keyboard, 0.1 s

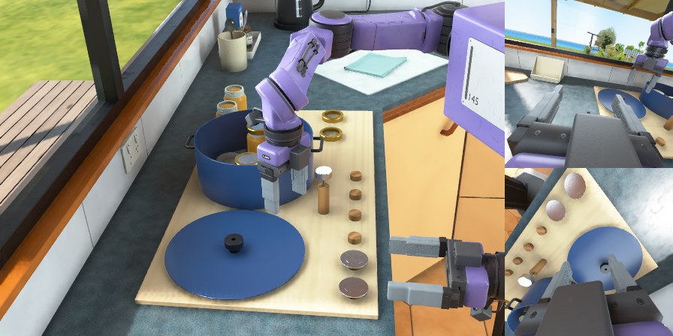R 22 640 958, 0 100 0, -67 0 -74, 69. L 176 606 702, -98 0 21, 21 0 98, 94. Base. Camera 817, -3 51 86, 100 6 0

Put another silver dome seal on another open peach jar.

R> d13 f9 s1 e12
